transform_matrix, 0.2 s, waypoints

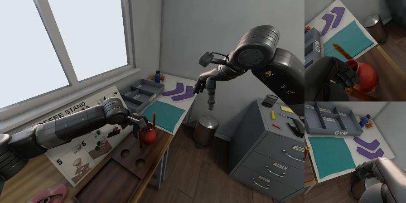R 473 -268 1114, 0 0 -100, 100 0 0, 96, tips 15 -12 123, 21 106 124, 4 106 125, -13 107 122, -28 104 102. L 503 -19 913, -5 -3 -100, -76 65 2, 34, tips 10 -21 124, 21 -69 125, 4 -70 125, -12 -73 122, -28 -75 109. Base. Camera 128 -15 1349, 82 -13 -56, -14 -99 1
right matrix: -0.001 1.000 -0.004 0.473 1.000 0.001 0.003 -0.268 0.003 -0.004 -1.000 1.114; gripper: 0.096; thumb: 0.015 -0.012 0.123; index: 0.021 0.106 0.124; middle: 0.004 0.106 0.125; ring: -0.013 0.107 0.122; little: -0.028 0.104 0.102
left matrix: -0.648 -0.760 -0.052 0.503 -0.760 0.649 -0.030 -0.019 0.057 0.020 -0.998 0.913; gripper: 0.034; thumb: 0.010 -0.021 0.124; index: 0.021 -0.069 0.125; middle: 0.004 -0.070 0.125; ring: -0.012 -0.073 0.122; little: -0.028 -0.075 0.109
base: 0.000 0.000 0.000

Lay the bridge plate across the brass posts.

right matrix: 0.000 1.000 -0.004 0.473 1.000 0.000 0.001 -0.268 0.001 -0.004 -1.000 1.114
left matrix: -0.647 -0.760 -0.052 0.503 -0.760 0.649 -0.030 -0.019 0.056 0.020 -0.998 0.913; gripper: 0.036; index: 0.021 -0.072 0.125; middle: 0.004 -0.072 0.125; little: -0.028 -0.076 0.110
